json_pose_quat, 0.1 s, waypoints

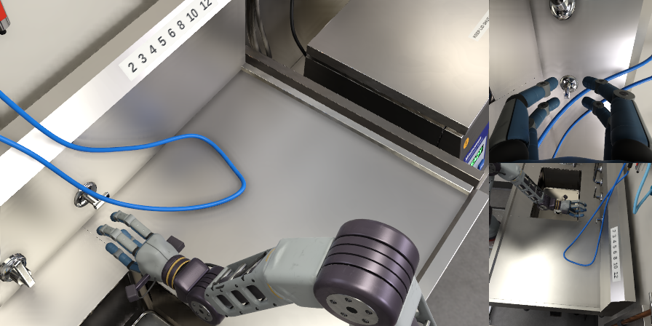R 941 83 118, 98 2 -18, 18 -2 98, 36, tips 18 -26 147, 18 26 146, -18 26 146, -18 -26 147. Camera 393 385 1189, 35 -45 -82, -80 -61 0
{"arm": {"position": [0.941, 0.083, 0.118], "rotation": [0.441, 0.545, 0.542, 0.463], "gripper": 0.036, "thumb": [0.018, -0.026, 0.147], "index": [0.018, 0.026, 0.146], "middle": [-0.018, 0.026, 0.146], "ring": [-0.018, -0.026, 0.147]}}

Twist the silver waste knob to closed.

{"arm": {"position": [0.960, 0.083, 0.111], "rotation": [0.457, 0.536, 0.537, 0.464], "gripper": 0.037, "index": [0.018, 0.027, 0.147], "middle": [-0.018, 0.027, 0.147], "ring": [-0.018, -0.027, 0.147]}}
